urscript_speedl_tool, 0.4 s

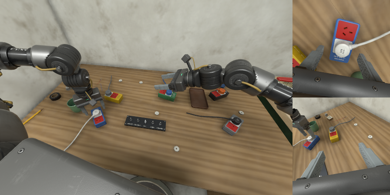R 70 341 416, -80 44 41, 46 1 89, 78. L -271 474 348, 0 100 0, -87 0 -49, 78. Base. Head 19 47. Camera 544, 0 74 68, 100 0 0

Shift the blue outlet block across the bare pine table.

speedl(in_tool([0.000, 0.000, 0.000, 0.00, 0.00, 0.00]), a=5) # right
rq_move(74) # right
speedl(in_tool([-0.012, 0.004, 0.091, -0.01, 0.00, -0.02]), a=5) # left
rq_move(74) # left
set_base([0.000, 0.000, 0.000])
set_head([0.00, 0.00])
